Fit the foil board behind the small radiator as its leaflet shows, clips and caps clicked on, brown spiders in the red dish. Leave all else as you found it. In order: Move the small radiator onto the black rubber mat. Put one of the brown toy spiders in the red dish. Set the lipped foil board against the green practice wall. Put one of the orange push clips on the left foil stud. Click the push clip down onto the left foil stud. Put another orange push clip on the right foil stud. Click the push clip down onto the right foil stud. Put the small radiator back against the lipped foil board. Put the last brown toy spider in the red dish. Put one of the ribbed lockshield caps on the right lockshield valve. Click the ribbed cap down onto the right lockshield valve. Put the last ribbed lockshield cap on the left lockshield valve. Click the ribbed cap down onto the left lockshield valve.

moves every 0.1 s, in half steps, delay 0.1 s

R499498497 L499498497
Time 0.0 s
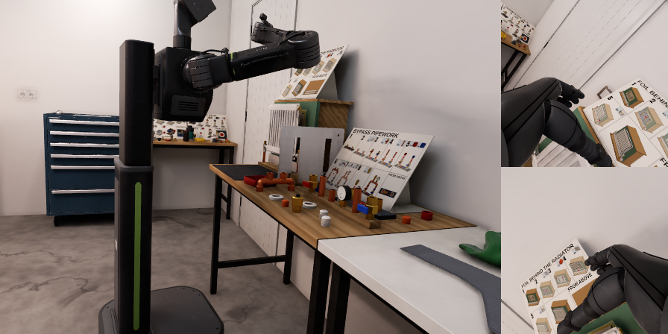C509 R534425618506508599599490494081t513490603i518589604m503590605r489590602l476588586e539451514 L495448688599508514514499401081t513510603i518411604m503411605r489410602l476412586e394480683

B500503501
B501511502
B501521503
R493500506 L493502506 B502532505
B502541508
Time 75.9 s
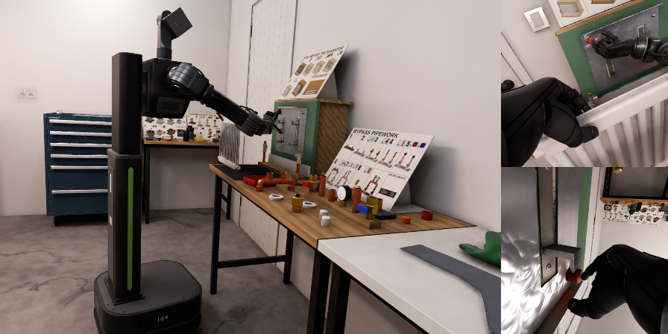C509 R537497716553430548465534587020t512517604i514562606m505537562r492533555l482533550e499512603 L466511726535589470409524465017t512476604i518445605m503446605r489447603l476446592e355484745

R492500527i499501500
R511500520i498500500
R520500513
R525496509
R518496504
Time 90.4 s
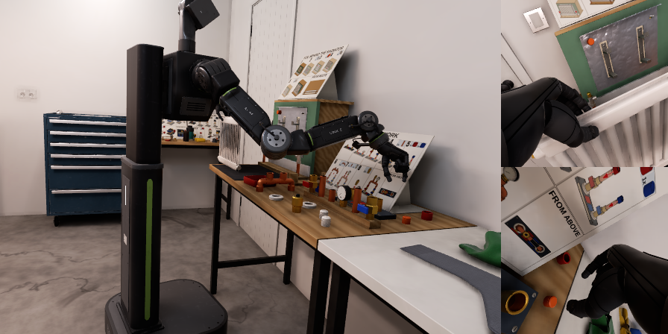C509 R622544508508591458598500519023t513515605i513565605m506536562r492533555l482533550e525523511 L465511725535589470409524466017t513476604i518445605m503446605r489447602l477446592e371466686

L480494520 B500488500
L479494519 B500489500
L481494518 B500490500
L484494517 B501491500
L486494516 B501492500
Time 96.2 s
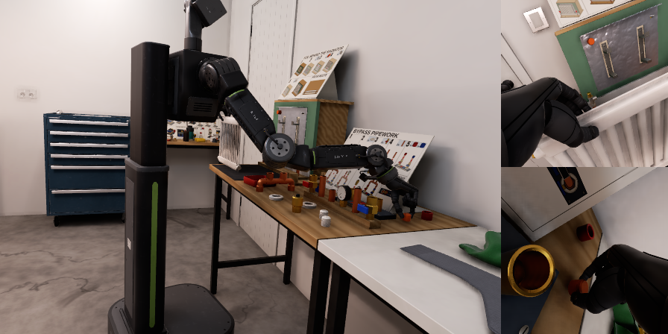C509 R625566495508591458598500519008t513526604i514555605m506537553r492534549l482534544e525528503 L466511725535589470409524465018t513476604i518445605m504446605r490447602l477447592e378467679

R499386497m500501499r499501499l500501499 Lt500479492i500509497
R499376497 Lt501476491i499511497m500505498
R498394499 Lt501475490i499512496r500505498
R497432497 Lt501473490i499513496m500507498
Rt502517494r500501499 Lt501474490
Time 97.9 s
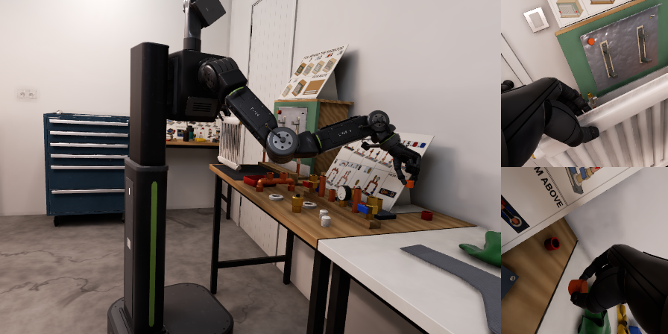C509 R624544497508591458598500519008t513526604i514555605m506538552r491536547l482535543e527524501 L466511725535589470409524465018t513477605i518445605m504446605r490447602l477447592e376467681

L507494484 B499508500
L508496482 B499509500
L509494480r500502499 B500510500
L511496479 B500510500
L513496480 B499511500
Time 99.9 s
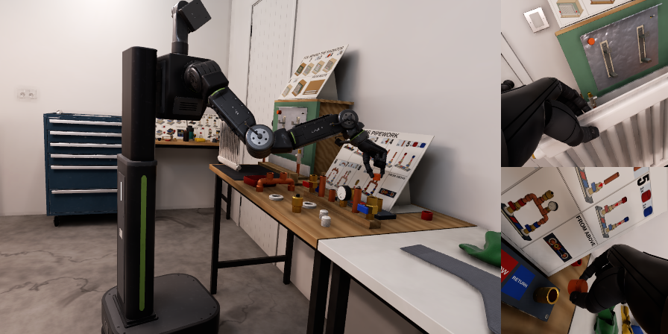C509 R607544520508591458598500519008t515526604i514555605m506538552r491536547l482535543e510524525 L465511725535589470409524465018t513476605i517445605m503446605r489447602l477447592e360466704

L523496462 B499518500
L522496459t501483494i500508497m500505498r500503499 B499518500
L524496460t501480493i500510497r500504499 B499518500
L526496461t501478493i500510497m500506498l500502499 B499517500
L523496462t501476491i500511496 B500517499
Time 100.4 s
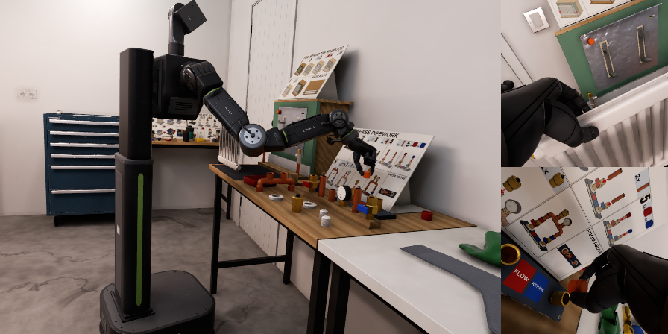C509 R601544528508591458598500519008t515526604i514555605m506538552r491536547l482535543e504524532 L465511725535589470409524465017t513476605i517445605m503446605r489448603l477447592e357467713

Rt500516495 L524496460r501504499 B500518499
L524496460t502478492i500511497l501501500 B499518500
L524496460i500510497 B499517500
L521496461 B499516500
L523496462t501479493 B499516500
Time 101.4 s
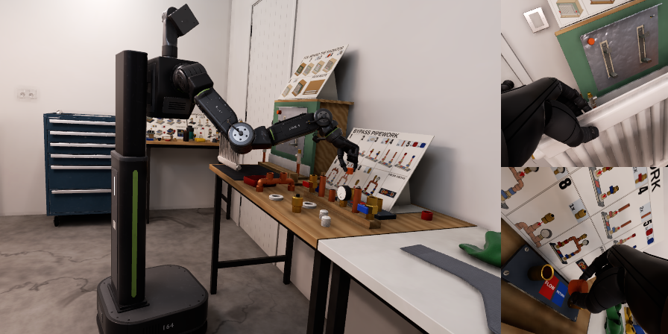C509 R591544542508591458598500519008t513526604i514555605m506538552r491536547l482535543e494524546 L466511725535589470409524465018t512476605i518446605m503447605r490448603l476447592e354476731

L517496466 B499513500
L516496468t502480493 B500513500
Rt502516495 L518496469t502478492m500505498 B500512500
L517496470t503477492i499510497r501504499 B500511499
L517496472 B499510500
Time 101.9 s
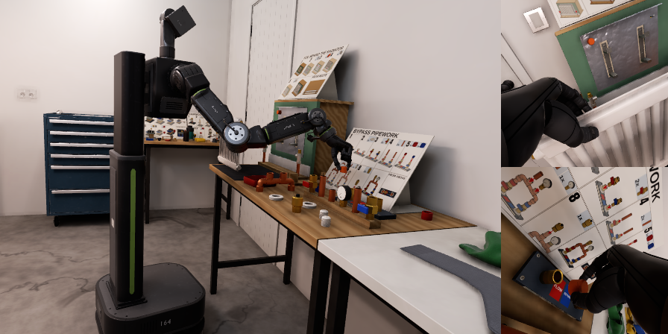C509 R588544547508591458598500518008t513526604i514555605m506538552r491536547l482535543e491524552 L466511725535589470409524465017t512476605i518445605m503447605r489448603l476447592e354480738

L512496473t503477492l501502500 B499509500
L511496474 B500508500
L510496476t503478492 B500508500
L514496478 B500507500
L511496481 B500506500
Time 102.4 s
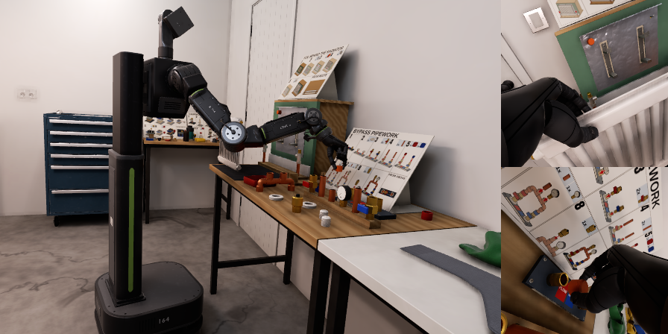C509 R585544551508591458598500518008t514526604i514555605m506538552r491536547l482535543e488524555 L466511725535589470409524465017t512476605i517446605m503447605r490448603l476447592e355483742

L508496482 B500505500
L506496481 B499504500
L505496485 B499503500
L504496486 B500503500
L503496488t504479493r500504498
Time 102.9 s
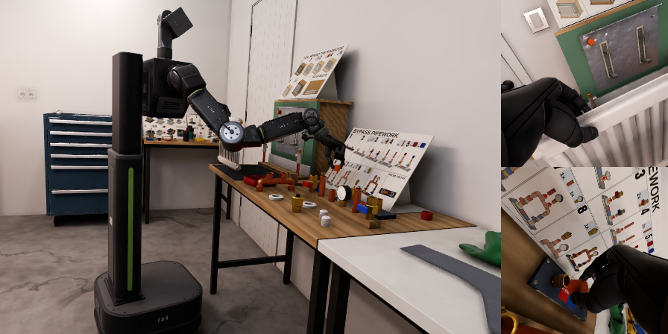C509 R584544552508591458598500518008t514526604i514555605m506538552r491536547l482535543e487524557 L465510724535589470409524465017t512476605i517446605m503447605r490448603l476447592e355485744

hold
hold
Rt503516495 L500496489
Li500509497r500503499
hold
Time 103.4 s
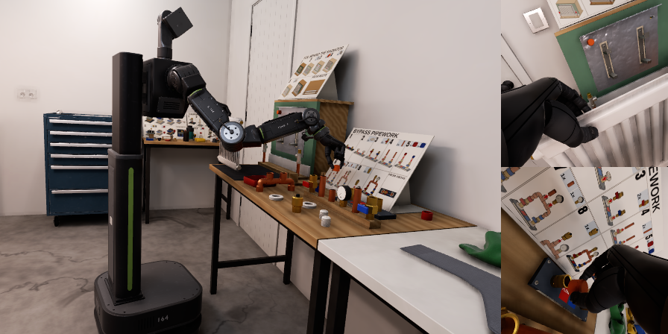C509 R584544553508591458598500518008t515526604i514555605m506538552r491536547l482535543e487524557 L466510724535589470409524465017t512476605i517446605m503447605r489448602l476447592e356485745

Lt505479493
hold
Ll500502499
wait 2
R487486529497492486500t500516495 L499492497
R475472561495486472500
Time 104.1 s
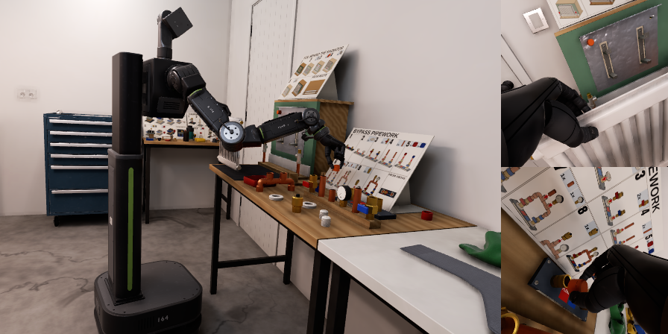C509 R583543554510590458598498519008t515526604i514555605m506538552r491536547l482535543e486524557 L466510724535589470409524465017t512476605i517446605m503447605r489448602l476447592e356485745

R463462589493480460500
R458458595495478456500 L498494495
R457458599493476456500
R457458597493476456500
R459460598493476456500
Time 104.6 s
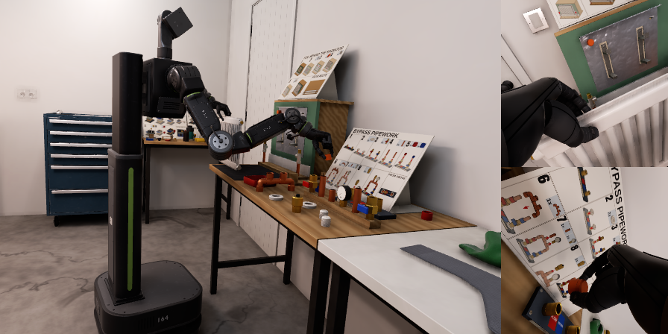C509 R577534573542580458589471535008t514526604i514555605m506538552r491536547l482535543e474534558 L466510724535589470409524465017t512476605i517446605m503447605r489448602l476447592e356485745

R459460598494476454500
R461460599494476454500
R461460599494476454500
R461460599493476456500
R462460597493478456500
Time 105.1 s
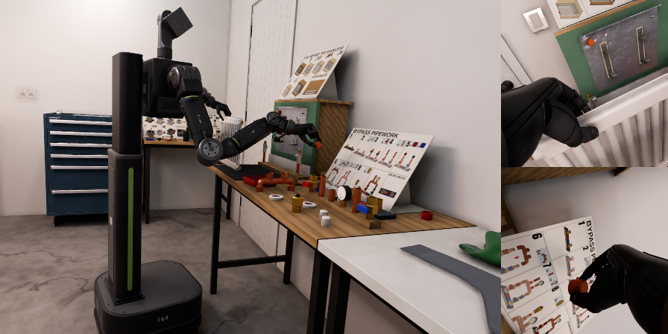C509 R570525594571560464569448550008t514526604i514555605m506538552r491536547l482535543e464541564 L466510724535589470409524465018t512476605i517445605m503447605r489448602l476447592e356485745

R462460597494476454500
R462460597494476454500
R462460597494476454500
R462462597492476453500e464518556
R462462597492476453500
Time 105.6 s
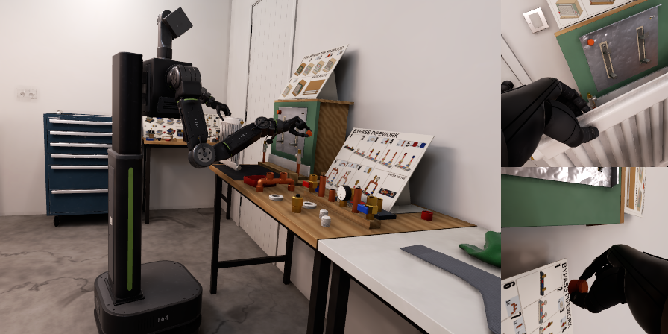C509 R563516615591532475541433562008t514526604i514555605m506538552r491536547l482535543e455546574 L466510725535589470409524465018t512476605i517445605m503447605r489448602l476447592e356485745

R464462598491476455500
R464462598493476456500
R466462597493476456500
R466462597493476456500e462496621
R466462597491474455500e477490603
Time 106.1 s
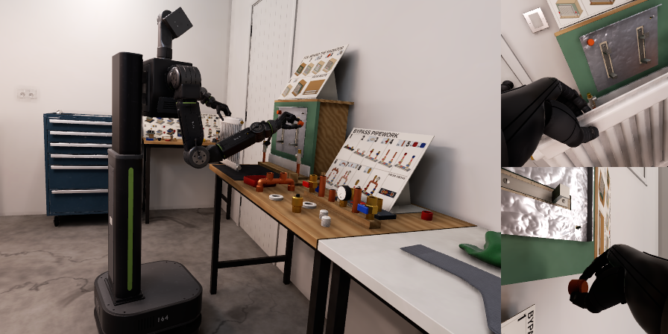C509 R556507636599500490507429570008t514526604i514555605m506538552r491536547l482535543e447548594 L466510725535589470409524465018t512476605i517445605m503447605r489448602l476447592e356485745

R465460594492476453500e497488573
R471460590494476454500e518488543
R493466582495480461500e546486525
R516472568498486471500e563482515
R523484543498492484500e553486508
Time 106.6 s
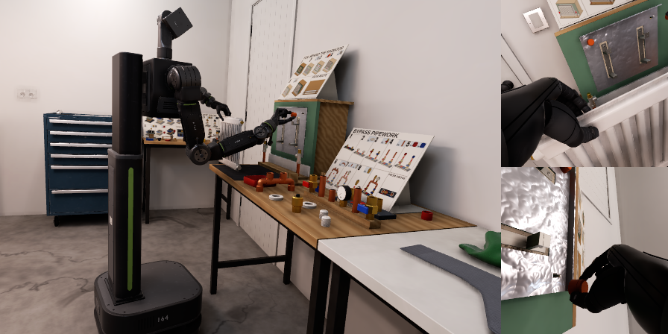C509 R552499656595471505476435572008t514526604i514555605m506538552r491536547l482535543e451545605 L466510725535589470409524465018t512476605i517445605m503447605r489448602l476447592e356485745

R515492520
L498494495t505478492l501501500
hold
R500498496500498500500
hold
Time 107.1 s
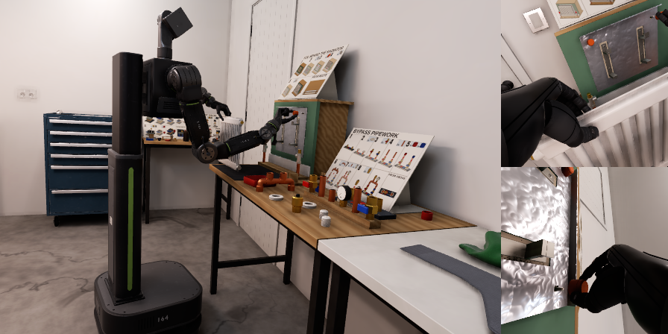C509 R554498659594468507473436571008t514526604i514555605m506538552r491536547l482535543e455544605 L466510724535589470409524465017t512476605i517445605m503447605r489448602l477447592e356485745

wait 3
R498498495
R499498493
hold
R499500493
hold
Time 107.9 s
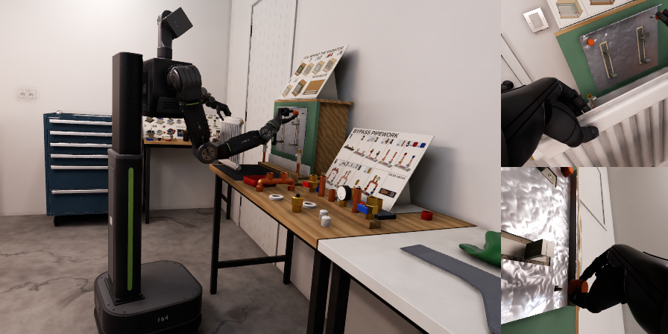C509 R554498659594468508472436571008t514526604i514555605m506538552r491536547l482535543e455544604 L466510725535589470409524465017t513476605i517445605m503447605r489448602l477447592e356485745

hold
hold
R507498499501502498500
R514496502502506496500
R523496503502508495500e517488525
R523494503502508495500e519488521
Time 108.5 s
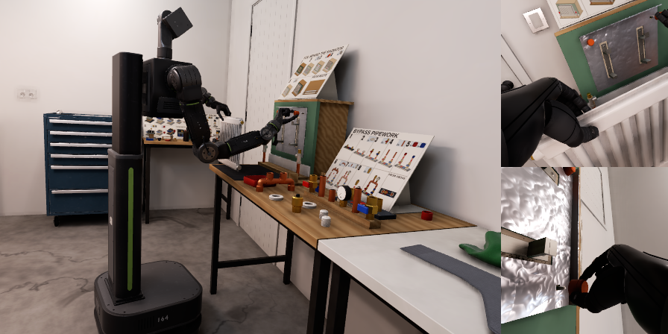C509 R556498660594466505473436572008t514526604i514555605m506538552r491536547l482535543e456543607 L466510725535589470409524465017t513476605i517445605m503447605r489448602l477447592e356485745

R519496502e519490511
R513496501e515494505
R507500499e513496499
R504502500e512498497 Lt504477492i501510497l499501500
R505498498e512496497
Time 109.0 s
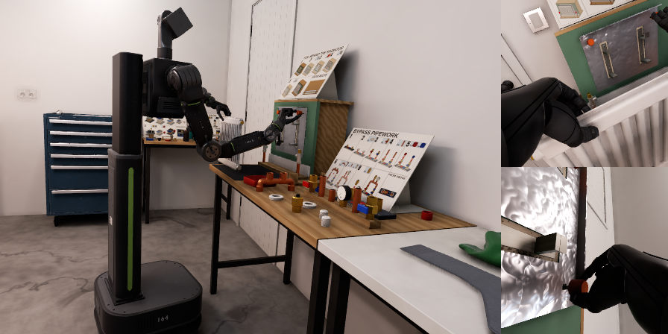C509 R559498661594465503473436572008t514526604i514555605m506538552r491536547l482535543e459542608 L466510725535589470409524465017t513476605i517445605m503447605r489448602l476447592e356485745

R507494499e515496496
R508494497e516496494 Lt504478492l500502500
R508498497e514498493
R508500497e513496495 Lt504479493
R507500499e514496497
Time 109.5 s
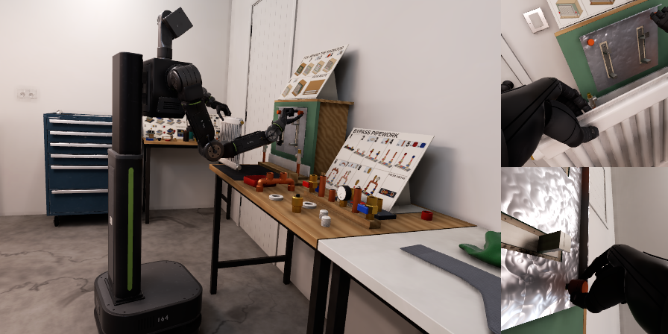C509 R561498661594465503473436572008t514526604i514555605m506538552r491536547l482535543e462542606 L466510725535589470409524465017t512476605i518445605m503447605r489448602l476448592e356485745

R509498500e514496497
R507498499e514496497
R505498498e512496499
hold
hold
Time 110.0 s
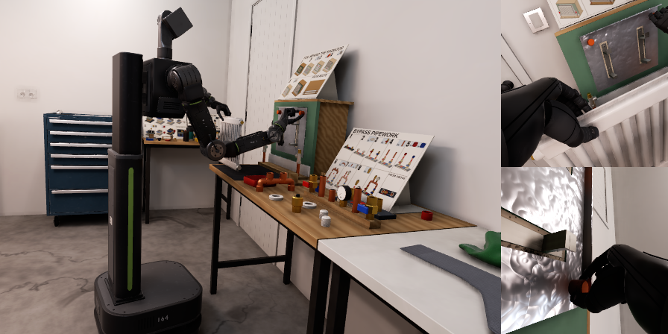C509 R562498662594465503473436572008t514526604i514555605m506538552r491536547l482535543e463541605 L466510725535589470409524465018t512476605i518445605m503447605r489448602l476448592e356485745

Lt504480493i499509497m501504498l501501499
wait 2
Rt501509498i500492498 Lt504478492i500510497l501501500
Rt501500500i500499500 Lt504477491m500505498
Rt500499500i500501500 Lt504476491
R500498496t500499500i501502500 Li500511497
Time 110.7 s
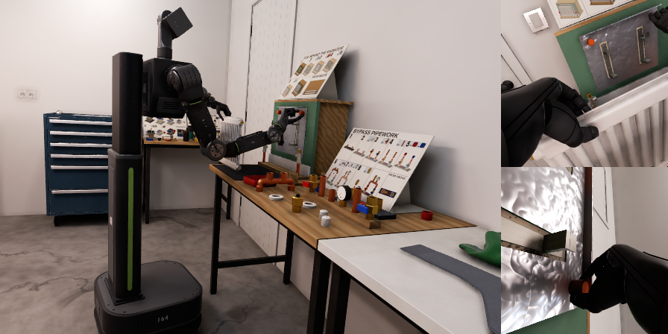C509 R562498662594465503473436572011t514524605i513556605m506538552r491536547l482535543e464541605 L466510725535589470409524465017t512476604i517445605m503446605r489448602l477447592e356485745

Rt500498500i501502500
Rt500498500i500502500 Lt504477492
Rt500493500i500505500m500499504r500500502l500498502
Ri499504500m500499505r500499503l500499502 Lt504479493i500510497
Rt499495500m500500505r500498506l500498505 Lt504480493i500509497m500504499
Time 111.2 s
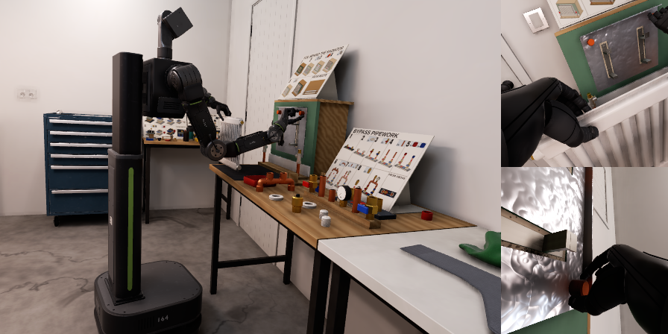C509 R562498662594465503473436572019t513518605i514561605m506537556r492535549l482534544e464541605 L466510725535589470409524465018t512476605i517445605m503446605r489448602l477447592e356485745

Rt499498500m499500505l500500503
Rm499500504r500500503l500500502e505500493 Lt504481494
R498498495m500499504r500500502l501500501
R492498492m500500501r500500502l501500501 Li500508497
R483498488m500500501l500500501 Lt504482494
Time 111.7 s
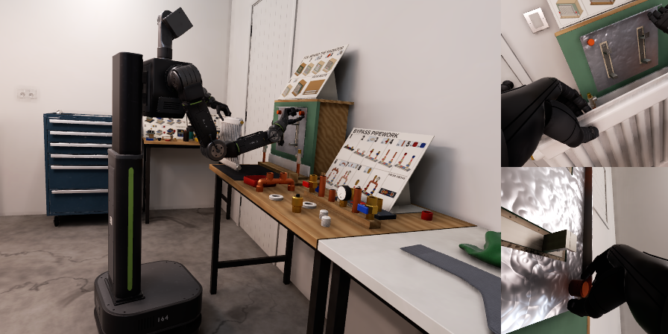C509 R562498661594465503474436572021t513516605i513562605m505537562r492534554l482533548e464541604 L466510725535589470409524465018t512476605i518445605m503447605r489448602l477447592e356485745

R476500485r500500501l500500501 Li500508498r501502499
R472502483r500500501l500500501 Lt505479493i500509498
R480508480 Lt505477492i500510497m500505498r500503499
R492516474
R503520473 Lt504479493
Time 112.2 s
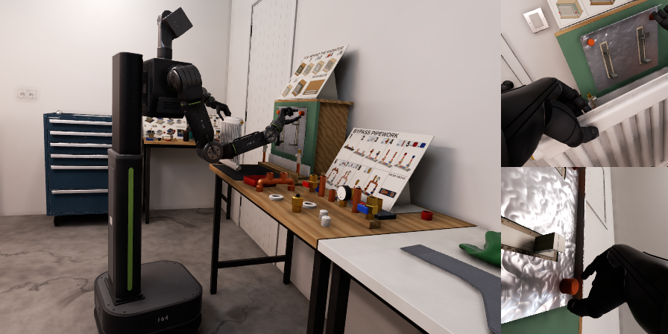C509 R558499659594465503474436572021t513516605i513562605m505537562r492534556l482534549e460543601 L466510725535589470409524465018t512476605i518445605m503447605r489448602l477447592e356485745

R508516477 Li500509497m501504498
R511512485
R512506492 Lt505480493
R516500498
R521498503 Lt505478492
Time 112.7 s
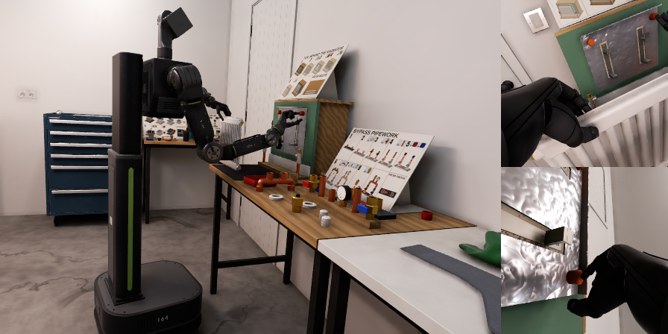C509 R560501657593464503473436572021t513516605i513562605m505537562r492534556l482534549e461543600 L466510725535589470409524465018t513476605i518445605m504447605r489448602l477447592e356485745

R526498505i500500501
R531500505
R531502503i501502502
R531502503
Lt504477492i499510497m500505498r501503499
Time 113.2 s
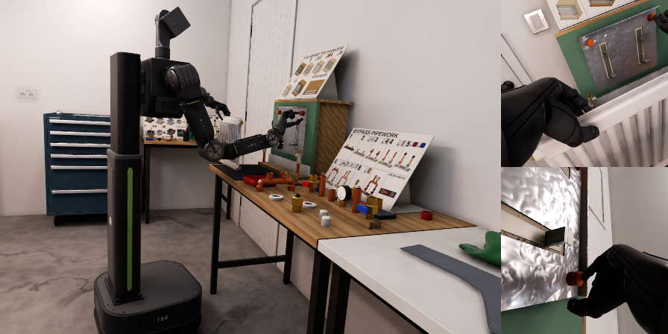C509 R560501657593463504471436571020t513516605i512560604m505537562r492534556l482534549e463542601 L465510724535589470409525466018t513476605i518445605m504446605r489448602l477447592e356486745

Ri501504502
R521502498
R504502491i502505502 Lt504479493
R492498492i502505502
R485488500i502505501
R483480508 Lt503480493r500502499
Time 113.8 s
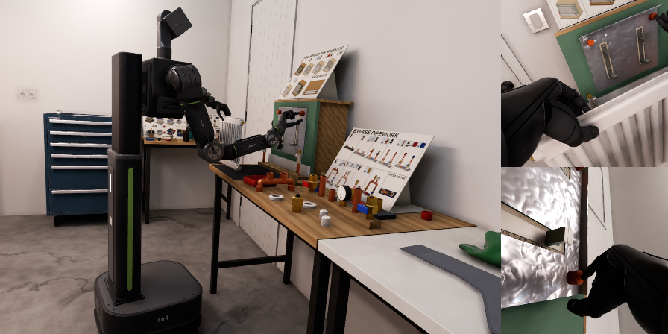C509 R559501657593464504473436572021t512516605i513562606m505537562r492534556l482534549e461543600 L466510725535589470409524466017t513476605i517445605m503446605r489448602l477447592e356485745

R488474517
R497476516i500501500
R513484515i499498499
R522492510i499497499
R525498507
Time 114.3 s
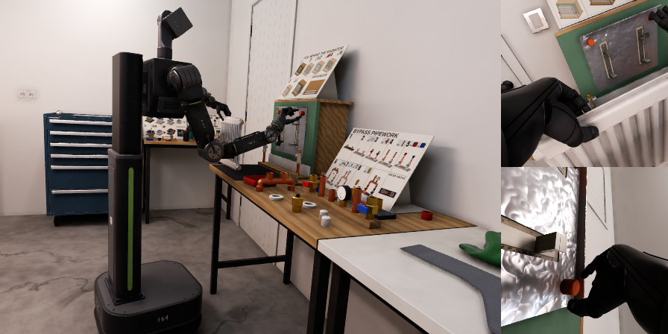C509 R560498661594465503473436572022t512516605i513563606m505537562r492534556l482534549e462542603 L466510725535589470409524466017t513476605i517445605m503446605r489448602l477447592e356485745

R520498504
hold
R503498497
hold
hold
Rt500505500i500495500l501499501
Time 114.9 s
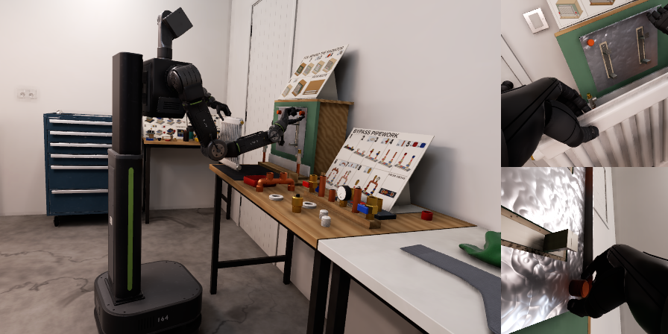C509 R562498662594465503473436572021t512516605i513563605m505537562r492534556l482534549e464541605 L466510725535589470409524466017t513476605i517445605m503446605r489447602l477447592e356485745

hold
Rt500505500i500495500
Rt500505500i500495500
Rt500505500i500495500
Rt500505500i500495500
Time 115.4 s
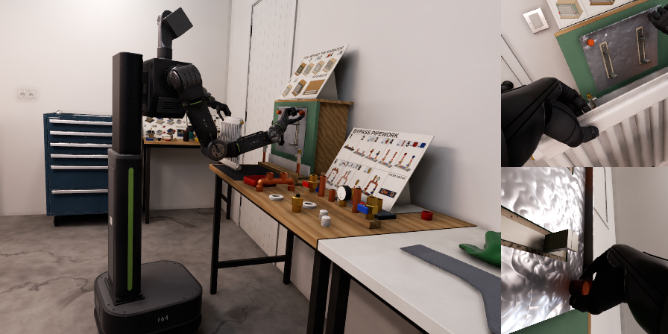C509 R562498662594465503473436572011t513523605i513556606m505537562r492534556l482533550e464541604 L466510725535589470409524466017t513476605i517445605m503446605r489447602l477447592e356485745

Rt500502499i500497499
Rt501506498i501493498m500500499r500500499l500500499
Rt501511497i501489497m500500497r500500497l500500498
Rt501513496i502487496
R498498495m500500497l501500498
R494498493m500500497r500500498l501500498
R492500492r500500498
